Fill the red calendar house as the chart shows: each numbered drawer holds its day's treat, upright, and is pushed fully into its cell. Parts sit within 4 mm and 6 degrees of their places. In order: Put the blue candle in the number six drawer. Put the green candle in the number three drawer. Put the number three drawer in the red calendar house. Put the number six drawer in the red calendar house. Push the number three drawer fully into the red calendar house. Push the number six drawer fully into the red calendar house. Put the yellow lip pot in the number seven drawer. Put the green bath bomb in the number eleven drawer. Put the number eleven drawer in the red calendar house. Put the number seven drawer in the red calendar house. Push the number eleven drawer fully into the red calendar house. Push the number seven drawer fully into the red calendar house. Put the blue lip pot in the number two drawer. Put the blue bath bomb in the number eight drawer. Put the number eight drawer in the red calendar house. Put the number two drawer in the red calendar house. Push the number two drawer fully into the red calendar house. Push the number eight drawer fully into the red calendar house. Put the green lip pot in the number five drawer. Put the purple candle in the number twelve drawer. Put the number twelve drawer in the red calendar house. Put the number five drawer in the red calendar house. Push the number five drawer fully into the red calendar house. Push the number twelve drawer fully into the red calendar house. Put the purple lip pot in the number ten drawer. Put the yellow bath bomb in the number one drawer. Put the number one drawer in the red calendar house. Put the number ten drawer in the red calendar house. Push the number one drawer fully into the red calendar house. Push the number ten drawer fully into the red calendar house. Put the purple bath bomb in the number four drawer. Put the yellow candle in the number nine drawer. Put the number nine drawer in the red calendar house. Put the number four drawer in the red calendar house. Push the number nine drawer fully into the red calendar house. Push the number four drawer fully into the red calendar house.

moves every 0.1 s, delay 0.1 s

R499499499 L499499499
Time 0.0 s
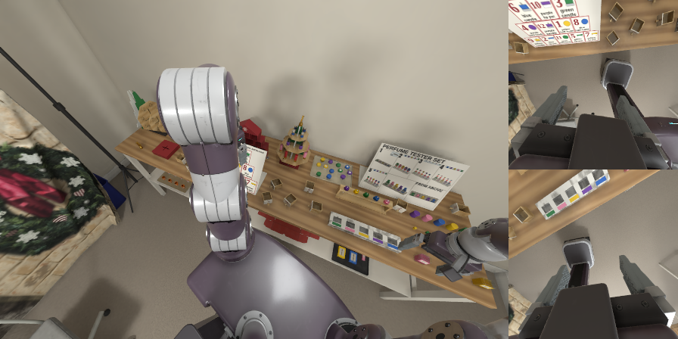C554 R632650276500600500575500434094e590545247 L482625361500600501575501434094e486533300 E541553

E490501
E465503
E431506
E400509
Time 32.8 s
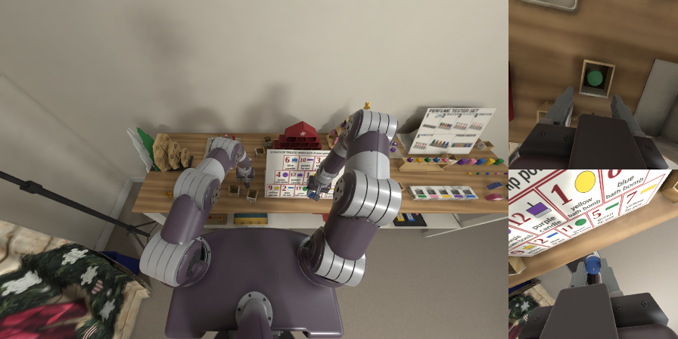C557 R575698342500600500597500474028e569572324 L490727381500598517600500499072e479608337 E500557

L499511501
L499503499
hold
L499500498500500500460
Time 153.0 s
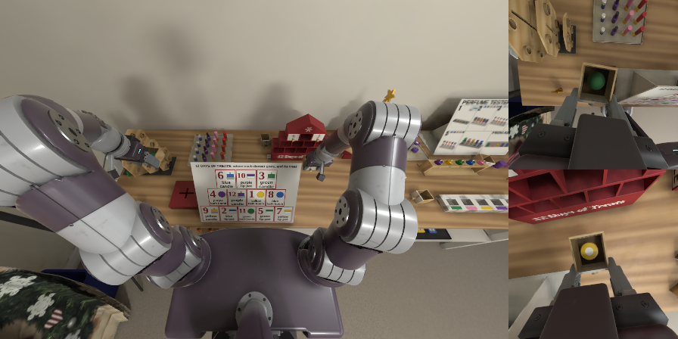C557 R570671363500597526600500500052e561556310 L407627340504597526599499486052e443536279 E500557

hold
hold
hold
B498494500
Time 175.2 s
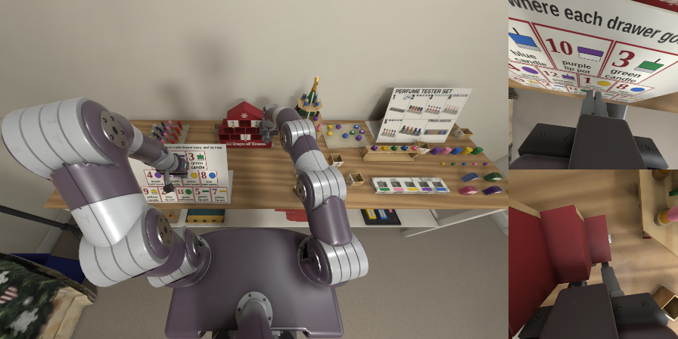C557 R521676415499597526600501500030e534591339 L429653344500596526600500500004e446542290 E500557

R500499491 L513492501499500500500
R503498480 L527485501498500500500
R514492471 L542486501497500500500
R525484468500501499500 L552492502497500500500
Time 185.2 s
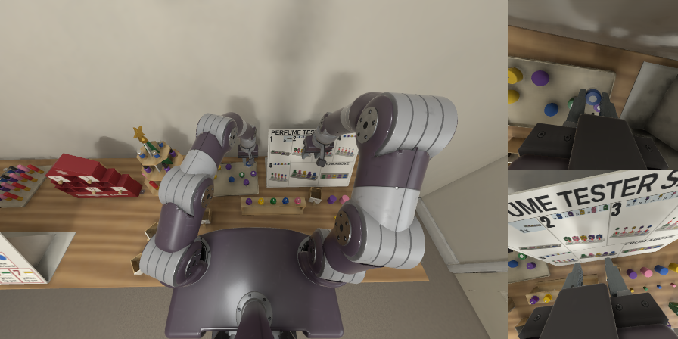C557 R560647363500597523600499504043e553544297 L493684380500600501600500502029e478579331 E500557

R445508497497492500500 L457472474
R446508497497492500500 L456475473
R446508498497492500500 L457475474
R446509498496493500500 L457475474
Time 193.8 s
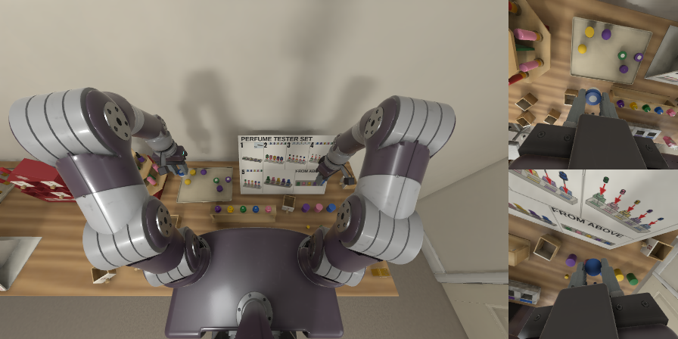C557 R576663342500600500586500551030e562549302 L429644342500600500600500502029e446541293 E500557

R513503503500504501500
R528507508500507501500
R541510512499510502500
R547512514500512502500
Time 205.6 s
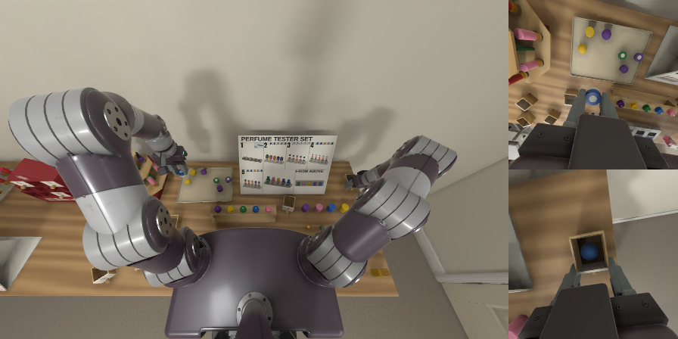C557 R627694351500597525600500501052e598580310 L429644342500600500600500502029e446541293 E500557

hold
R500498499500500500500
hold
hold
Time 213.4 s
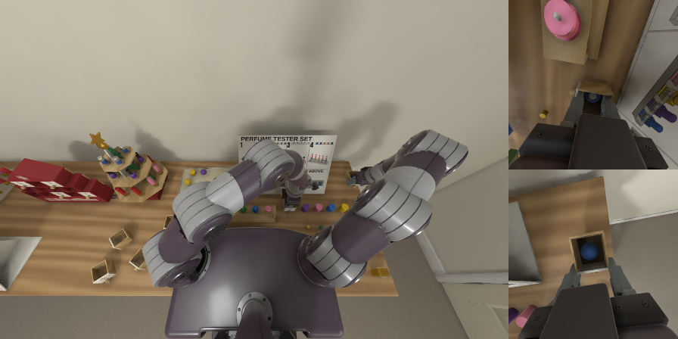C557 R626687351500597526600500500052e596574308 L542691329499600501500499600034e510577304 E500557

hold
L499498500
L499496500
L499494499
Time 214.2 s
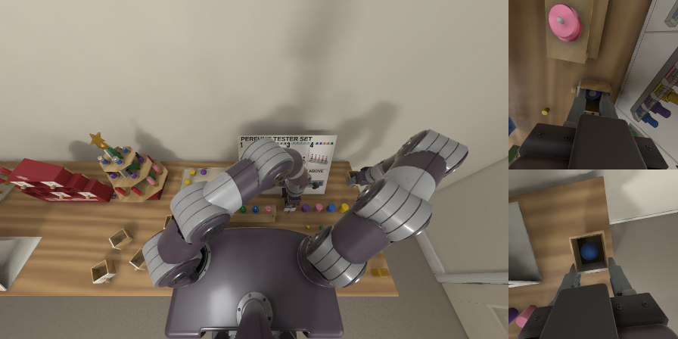C557 R626687351500597526600500500052e596574308 L542688329500600501500499600028e509575303 E500557

L499483499
hold
hold
hold
R496493488
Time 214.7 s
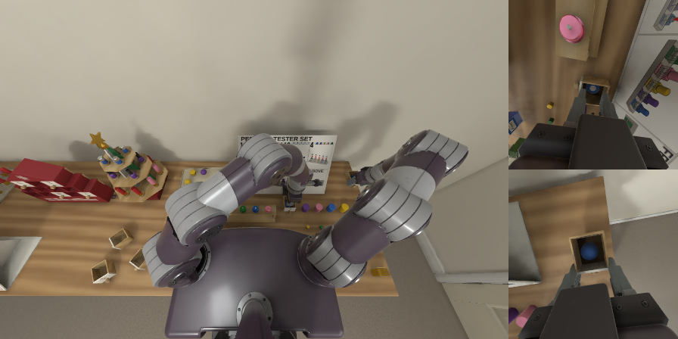C557 R626686351500597526600500500052e596574308 L542683329500600501500499600028e507571302 E500557

R493488475 L501499497500502500540
R491484468 L509495488500509501540
R491484466500500500500 L518492478500517502532
R491484466 L525490471501524503500
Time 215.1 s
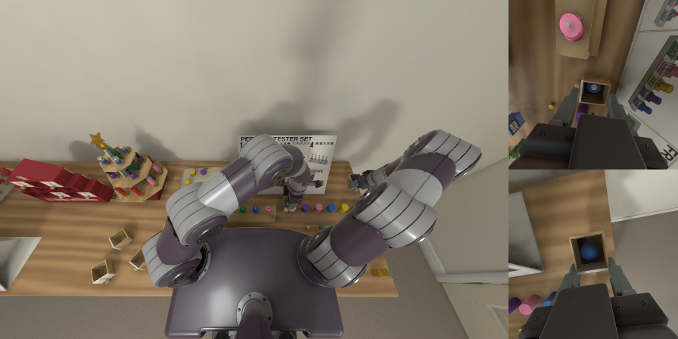C557 R625684345500597526600500500052e594569302 L543683328500600501502499600055e508571300 E500557

R491484467 L528491467501528503500
R491484467 L526491470501530502500
R491485467 L520493475501530502500
R490485468 L511495483501530502500
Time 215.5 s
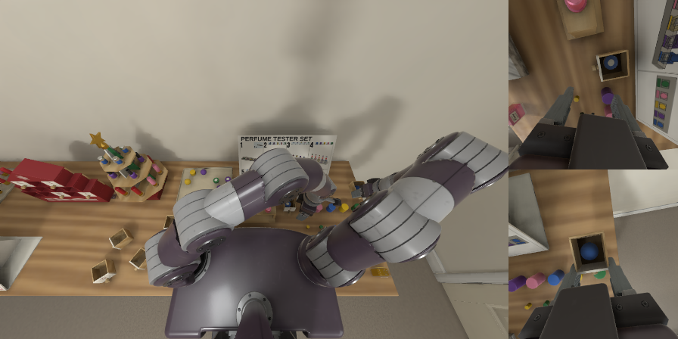C557 R621676330500596527600499500052e590561293 L555679315496600503542499591072e514571292 E500557

R491487472 L502497490501530502500
R494492482 L493499499502530502500
L485500507502530502500
R499499499 L480502513502529502500
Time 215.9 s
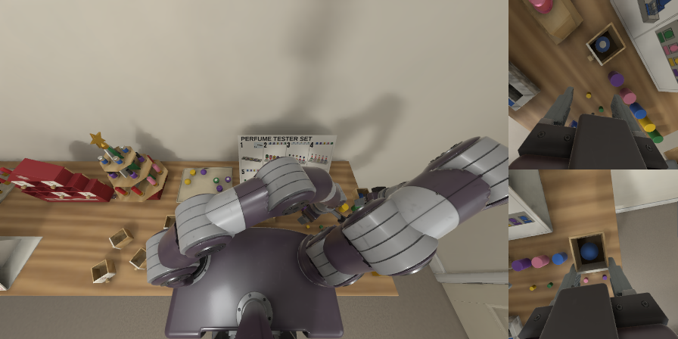C557 R618671319500596526600500500052e586556286 L557677311495600508577499563072e515570288 E500557

L479502514502527501500
L485501508502517501500
hold
hold
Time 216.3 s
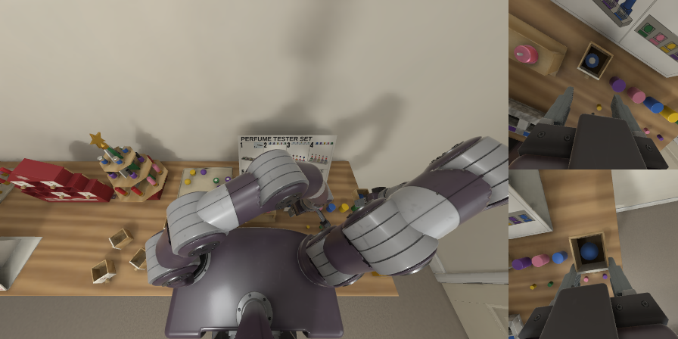C557 R618671319500597526600500500052e586556286 L550678315497599513595499532072e512567289 E500557

hold
hold
hold
L499499500
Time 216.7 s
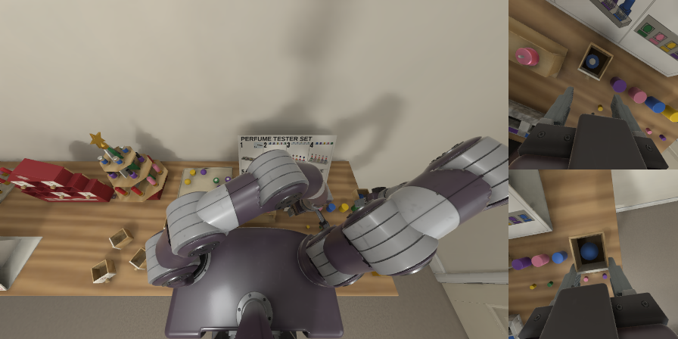C557 R618671319500597526600500500052e586556286 L550678315496599513595500531072e512567289 E500557

L499499501 B499500500
L499499503 B497500500
L499499504 B495500500
L499499505 B494500500
L499499507 B492500500
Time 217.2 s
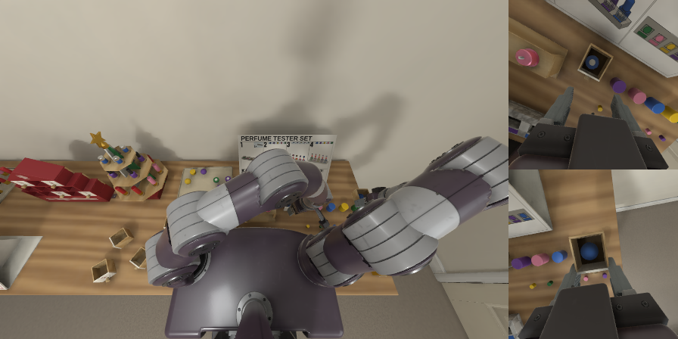C557 R618671319500597526600500500052e586556286 L550678316496599513595500531072e512568290 E500557

L499500510 B490500500
L499500511 B488500500
L499499512 B487500500
L500499513 B486500500
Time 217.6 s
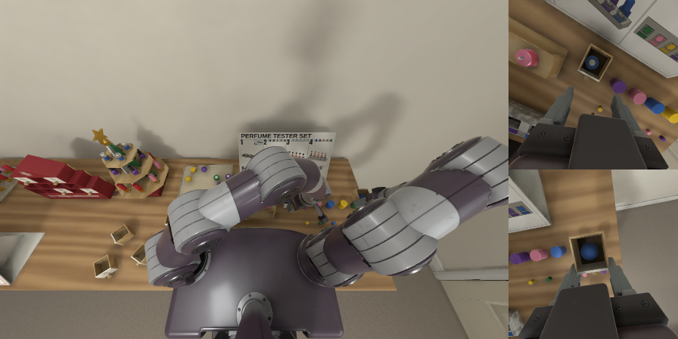C557 R618671319500597526600500500052e586556286 L550678321496599513595500532072e512569292 E500557

L500499514 B484499500
L499499515 B483499500
L499499515 B484500500
L499499516 B484500500
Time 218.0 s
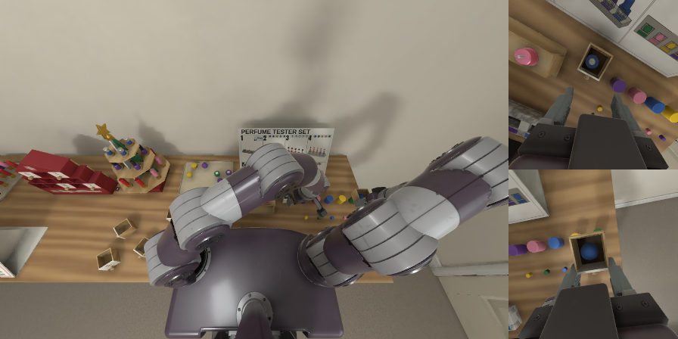C557 R618671319500597526600500500052e586556286 L550678327496599513595500532072e511570295 E500557

L498500516 B483500500
L499499516 B483500500
L500499514 B484500500
L499499514 B485500500
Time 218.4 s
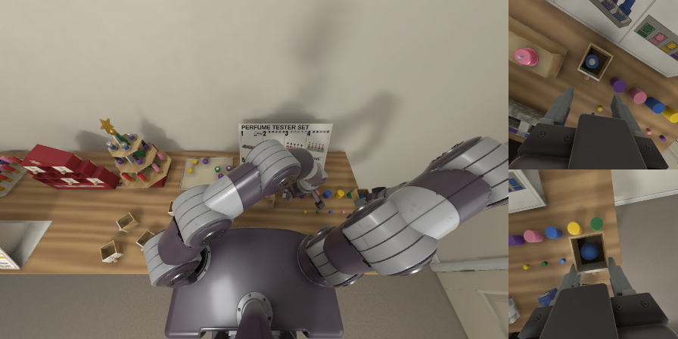C557 R618671319500597526600500500052e586556286 L550678334496599513595500531072e511572299 E500557

L499499514 B486500500
L499499513 B487500500
L499499511 B488499501
L500499509 B489499501
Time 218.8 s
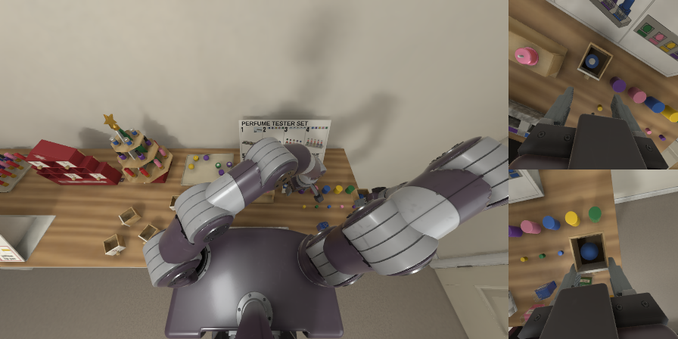C557 R618671319500597526600500500052e586556286 L550678340496599513595500532072e511574303 E500557

L500499508 B491500500
L499500506 B493500499
L498499505 B495500500
hold
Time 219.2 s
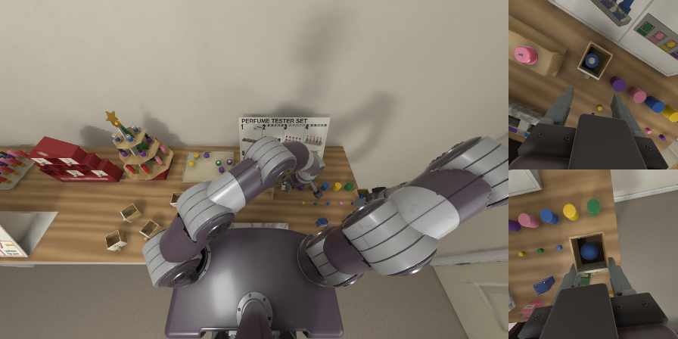C557 R618671319500597526600500500052e586556286 L550678343496599513595500532072e510575305 E500557

hold
hold
L492504504503509501500
L484510508507518501500
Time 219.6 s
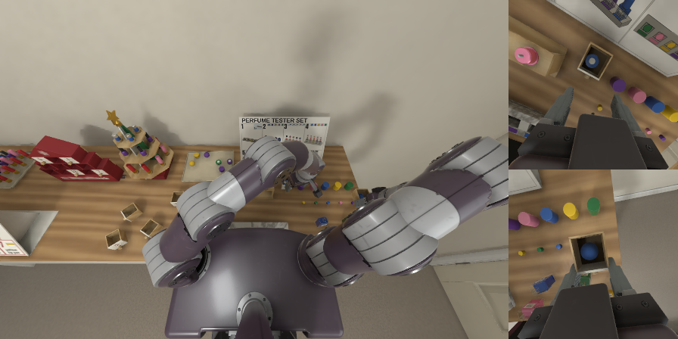C557 R618671319500597526600500500052e586556286 L550678344496599513595500532072e510575305 E500557

L482513509508522501500
L485512507508520501500
L491507504505513501500
L496502501502505500500
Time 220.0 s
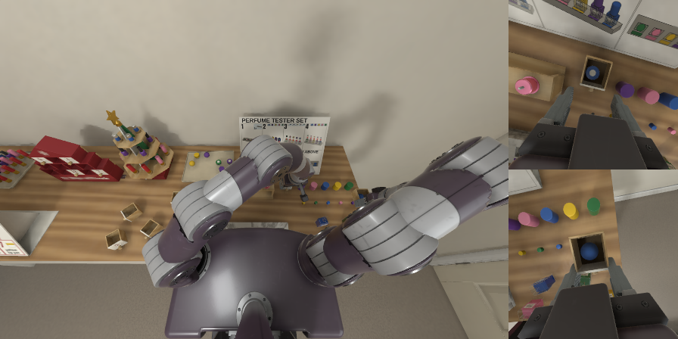C557 R618671319500597526600500500052e586556286 L544683348499597524600500504072e508575305 E500557

hold
hold
hold
L500508502
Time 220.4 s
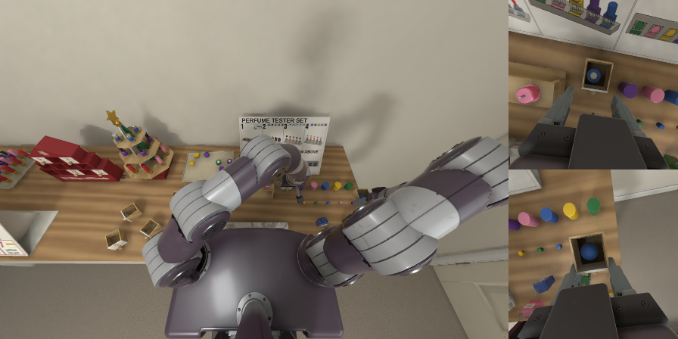C557 R618671319500597526600500500052e586556286 L543684348500597526600500500072e508575305 E500557

L501518505
L500523506
L500520506
L499512503
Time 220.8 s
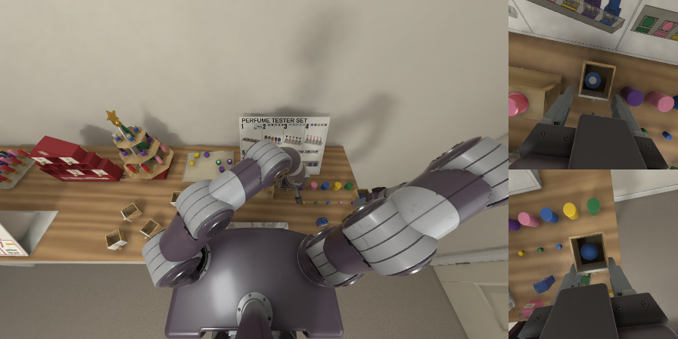C557 R618671319500597526600500500052e586556286 L543691350500597525600500500072e509580307 E500557

hold
hold
L499499499501500500460
L500499499500500500460
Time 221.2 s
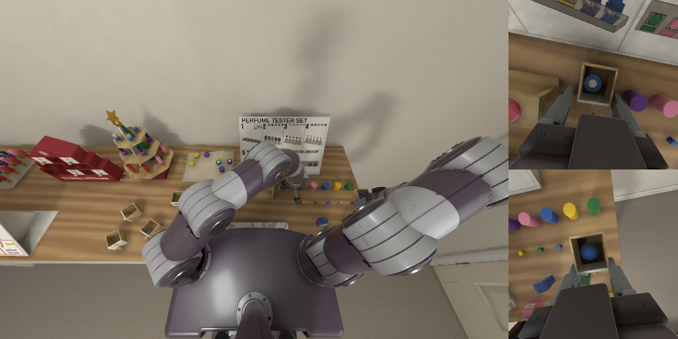C557 R618671319500597526600500500052e586556286 L543694351500597526600500500072e510583308 E500557

L500499499500500500460
L499499499500500500490
L499499499500500500490
L499499499500500500490
hold
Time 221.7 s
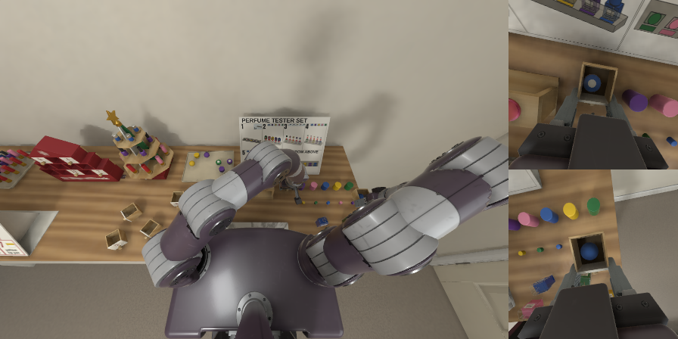C557 R618671319500597526600500500052e586556286 L544694351500597526600500500052e510583308 E500557

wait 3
L499487500
L499475500
L499466500
L499464499
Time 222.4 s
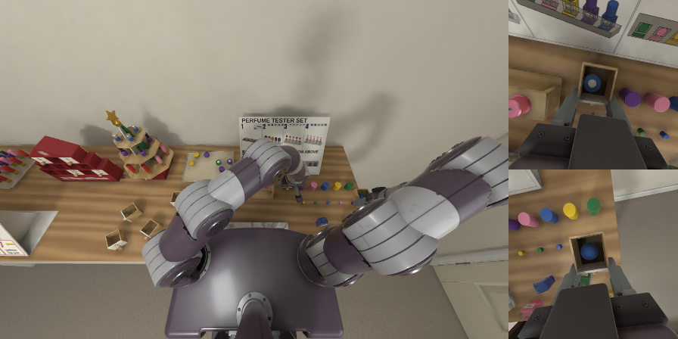C557 R618671319500597526600500500052e586556286 L543687351500597526600500500052e509580307 E500557

L499462500
L499461500
L498459499
L497460498500500500500
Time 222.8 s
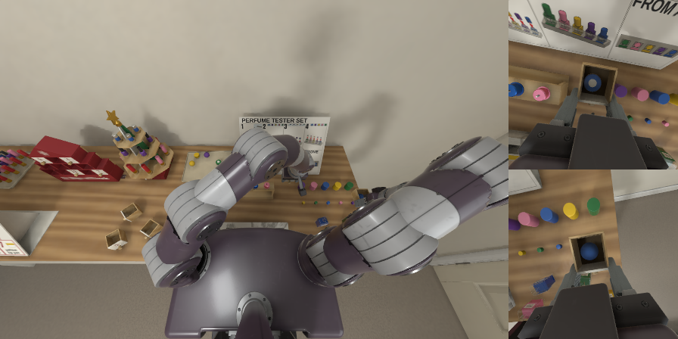C557 R618671319500597526600500500052e586556286 L543672351500597526600500500052e505569304 E500557

L494461497
L489462496
L484463494
L479466491
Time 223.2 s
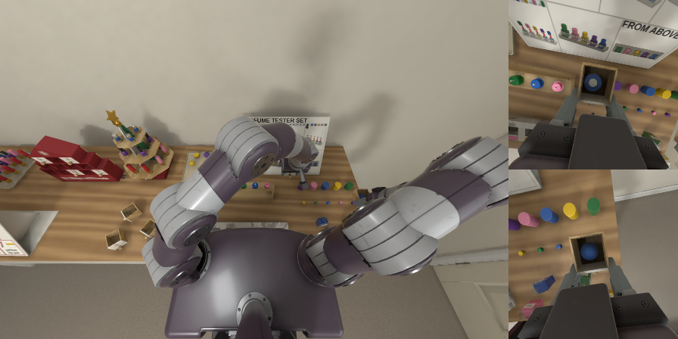C557 R618671319500597526600500500052e586556286 L540656350501596526600499500052e499559300 E500557

L474471489500499501500
L470475488500498501500
L468478487
L467480487
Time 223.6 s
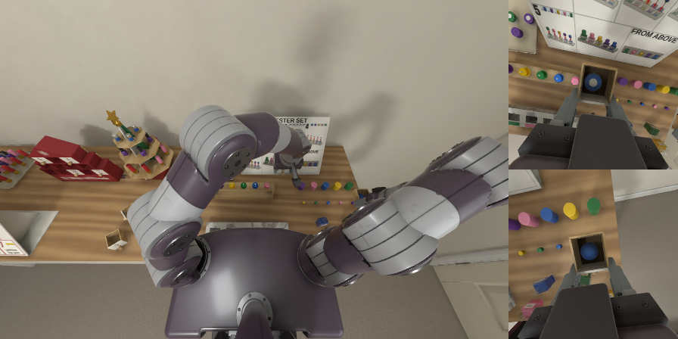C557 R618671319500597526600500500052e586556286 L530644346500596527600499501052e489549294 E500557

L466482487499498501500
L466482486
L466481486
L466482487500498500500
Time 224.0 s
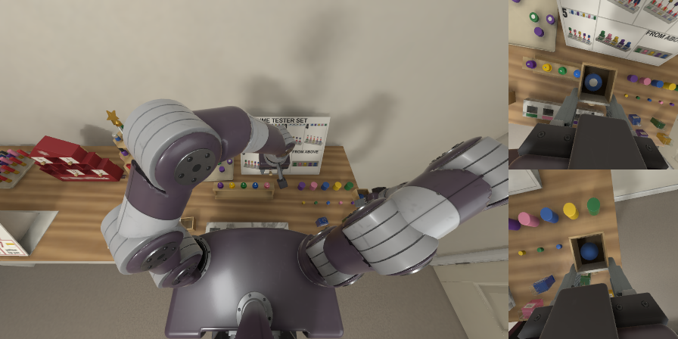C557 R618671319500597526600500500052e586556286 L517637340500597526600500503052e478541286 E500557

L466482487
L466482488
L465481493500498501500
L466482499
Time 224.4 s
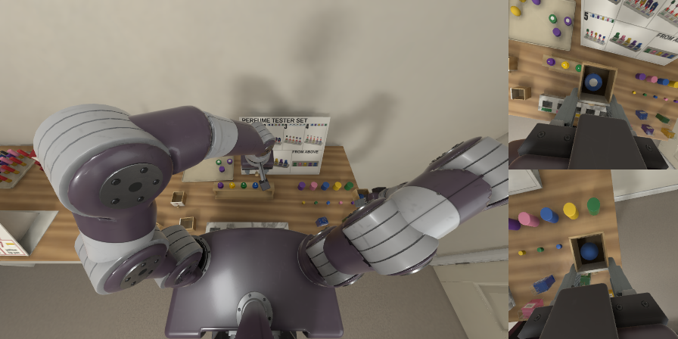C557 R618671319500597526600500500052e587556286 L503629335500596526600499504052e467536277 E500557

L470484511499498501500e489494494
L476487523500497501500e498496506
L484492533500497501500
L491496538
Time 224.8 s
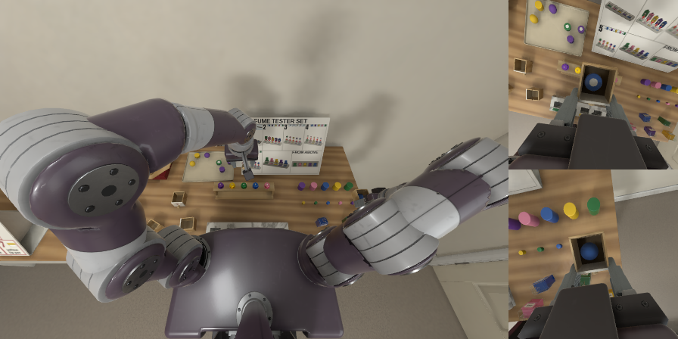C557 R619672319500597526600500501052e587557286 L492624341498597525600500508052e462535274 E500557

L495498540501498500500
L497499540501498500500
L497499540501498500500
L497499540501498500500
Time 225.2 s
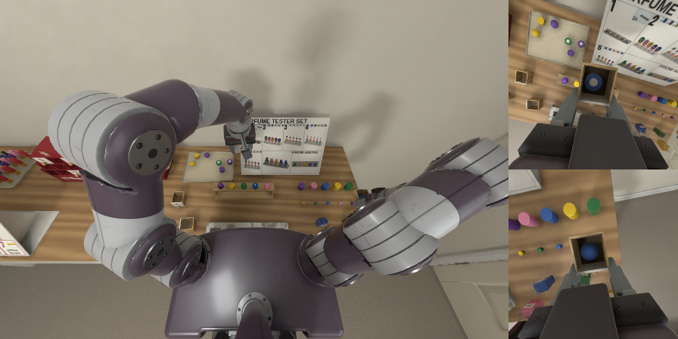C557 R619672319500597526600500500052e587557286 L490624357497597525599500510052e465537285 E500557

L498499540501498500500
L498499539
L498499537502499500500
L497500533502498500500
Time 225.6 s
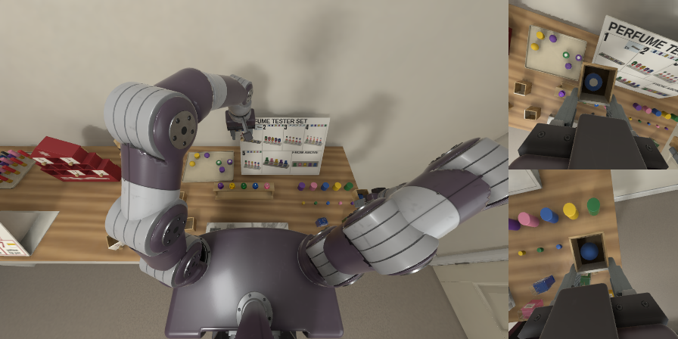C557 R619672319500597526600500500052e587557286 L490624374497597524599500512052e468542298 E500557

L498499520
hold
hold
hold
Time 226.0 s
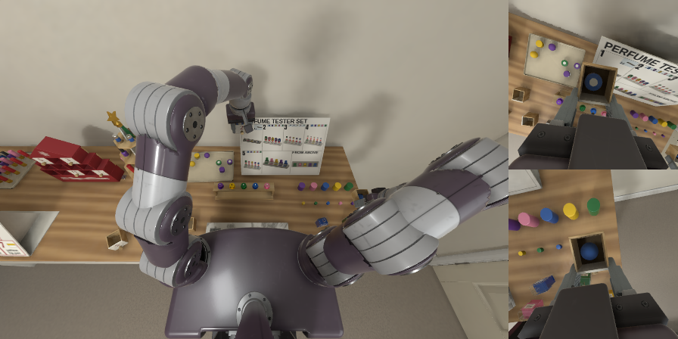C557 R618672319500597526600500500052e587557286 L489624381496597526599500514052e470545304 E500557

hold
L499500500
hold
L498500500
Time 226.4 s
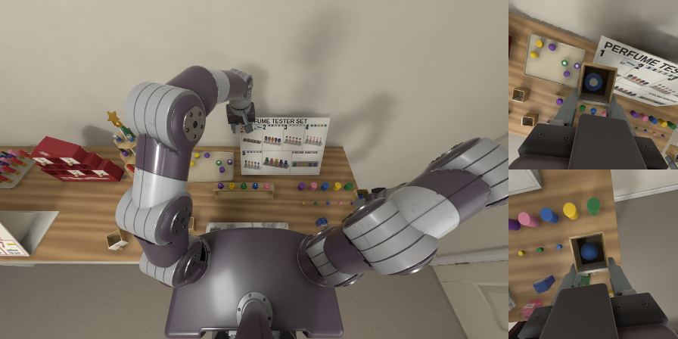C557 R619672319500597526600500500052e587557286 L489624381496597526599500514052e470545304 E500557

hold
hold
hold
hold
B499503500
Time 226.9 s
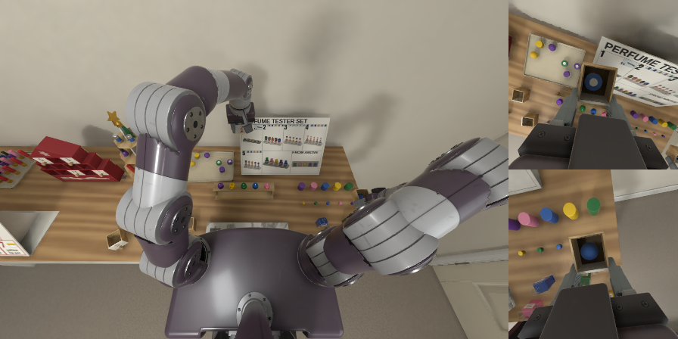C557 R619672319500597526600500500052e587557286 L489624381496597526599500514052e470545304 E500557

B498507500
L498499498 B497512500
B495518500
B494524500
